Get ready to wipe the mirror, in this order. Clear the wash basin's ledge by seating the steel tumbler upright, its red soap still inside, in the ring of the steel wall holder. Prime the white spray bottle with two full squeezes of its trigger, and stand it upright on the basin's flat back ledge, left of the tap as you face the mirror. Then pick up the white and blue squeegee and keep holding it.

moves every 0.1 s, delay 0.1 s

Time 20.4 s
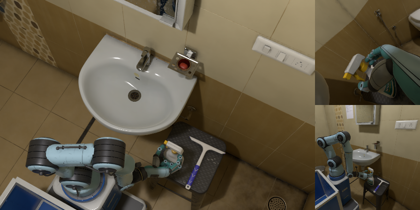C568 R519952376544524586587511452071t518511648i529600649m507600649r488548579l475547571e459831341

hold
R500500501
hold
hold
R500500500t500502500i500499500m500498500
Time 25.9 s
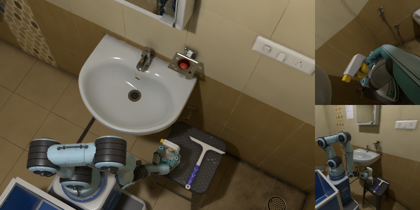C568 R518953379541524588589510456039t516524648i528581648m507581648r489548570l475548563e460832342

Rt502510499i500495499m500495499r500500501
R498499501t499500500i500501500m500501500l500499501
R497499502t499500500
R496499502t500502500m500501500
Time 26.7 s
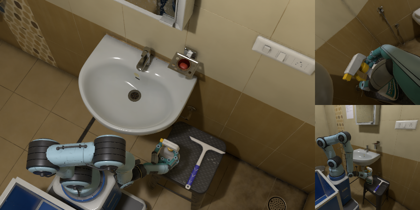C568 R516952380541524588589510455055t515513648i528586649m508587649r489549570l474548563e459831343

R498503501496500496500t504501500i499513500m500513500r500499505
R499507501492500492500t504499500i500510500r500500505l500500504e510511504
R500510501489500490500t503499501i500503501m500503501r500500502e520516506
R501511501488500489500i500498501r500500503e528518506
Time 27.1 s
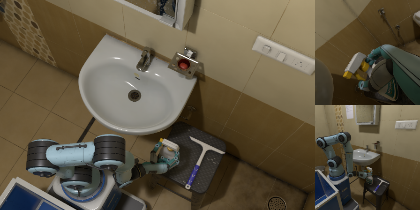C568 R516953381542526587589506455069t518513647i528600649m508600648r489548575l474548567e460832344

R504509500490500491500i500497500l500500502e527516504
R506506499493500494500t499501500m500499500e523512502
R506503498t499500500m500499500
R504502499499500498500l501499501
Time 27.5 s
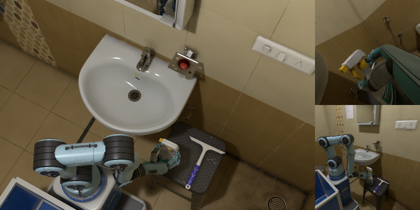C568 R517956381545531584589491455067t519514648i528598649m508599649r489548578l474547570e467837345

Rt499500500
hold
hold
Rt500502500i500498500m500498500
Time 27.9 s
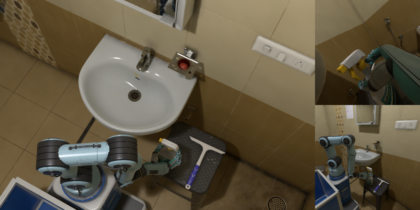C568 R518957381545531584589489456067t518514648i528598649m508598649r489548578l475547571e470838345

Rt500505500i500495500m500495500
Ri500495500m500495500
Rt500504500i500495500m500495500
Rt500504500i500495500m500495500
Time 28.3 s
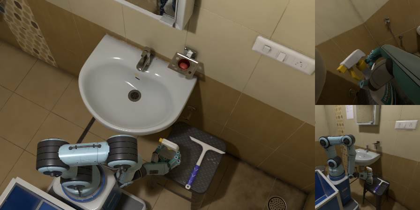C568 R518957381545530584589489456058t518518648i528593649m508593649r489548578l475546571e470838345

Rt500504500i500495500m500495500
Rt500504500i500495500m500495500
Rt500504500i500495500m500495500
Rt500504500i500495500m500495500
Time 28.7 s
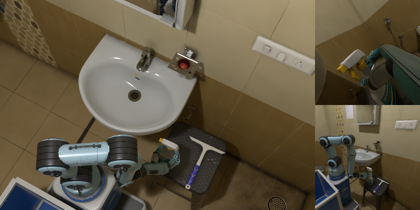C568 R518957381545530584589489456045t518523648i528586649m508586649r489548578l475546571e470838345

Rt500504500i500495500m500495500
Rt500505500i500495500m500495500
Rt499505500i500495500m500495500
Rt499505500i500495500m500495500
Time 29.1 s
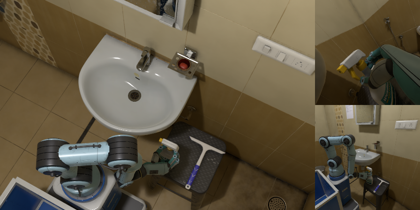C568 R518957381545530584589489456035t518528648i528580649m507581649r489548578l475546571e470838345

Rt500505500i500495500m500495500
Rt500505500i501500500m500500499
Rt500505500i500501500m500501500
Rt500506499i499496499m500496499
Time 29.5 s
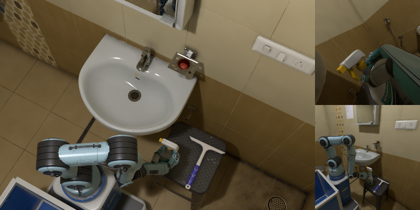C568 R518957380546530584589489456028t518533648i529578650m508578649r489548578l475546571e470838345

Rt501515495i498488497m499489497r500501497l500500497
Rt503525491i498484495m499484494r500500496
Rt503528490i498484495m499485494l501501497
Rm500485494r499500497l501501497
Rr500500497l501501497
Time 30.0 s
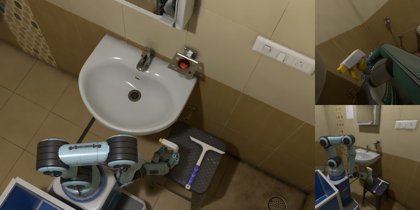C568 R518957381546530584589489456023t518535648i528575649m507576649r489548575l475547568e470838345

Rr500500497l500500497
Rr500501497l500500497
Rr500501497
Rr500501497l500501497
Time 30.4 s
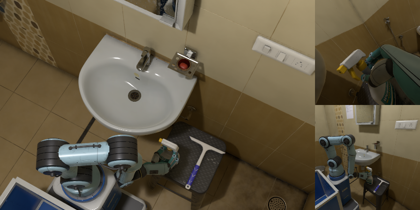C568 R518957381545531584589489456023t518535648i528575649m508576649r489548571l475548564e470838345

hold
R499498499r499501498
R499489495l500501499
R500478491
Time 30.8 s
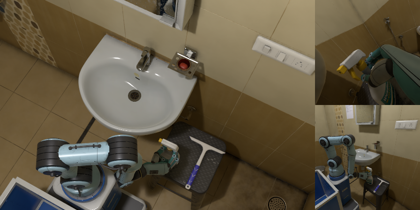C568 R518956380545531584589490456023t518535648i528575649m508576649r488549568l474549561e469838345

R501466487t503528490r500502499
R501458484
R501449484
R501443485500500500500t506529490i498487496
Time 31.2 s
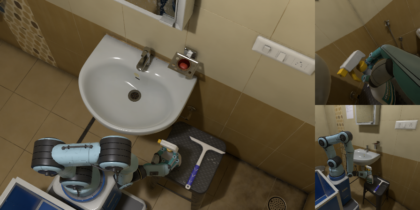C568 R518947377545531584589490455023t516534648i528574649m508576649r488551567l474549561e464830342

R502436488
R502431490499501500500
R502427493
R502424494
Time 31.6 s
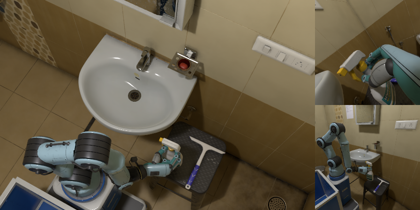C568 R519927373546531583589490455023t516534648i528574649m508576649r488551567l474549561e448813339

R502423495
R503423496499500500500
R503423496t507529490e399480516
R503423496499501500500e394497517
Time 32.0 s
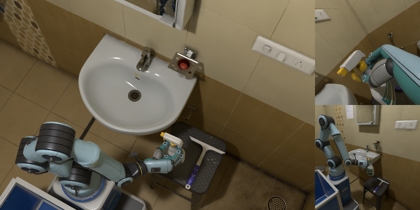C568 R520901371546532583589490455023t516534648i528574649m508576649r488551567l474549561e413796343

R502422496e395511518
R502422496e405518516
R500421498499501500500e419515512
R497422502
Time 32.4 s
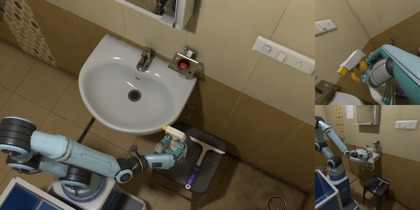C568 R521881371546532583588490454023t517534648i528574649m508576649r488551567l474549561e389798347

R490425511499502500500e433512497
R484431520e434518483
R477444530e438524466
R473457536
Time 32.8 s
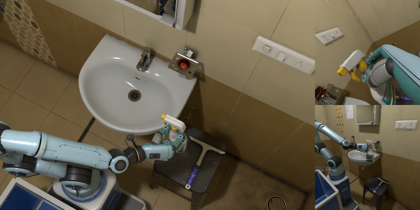C568 R517856376548534581588490453023t517534648i528574649m508576649r488551567l474549561e362804344

R472470536
R476482530
R481491523
R485496519
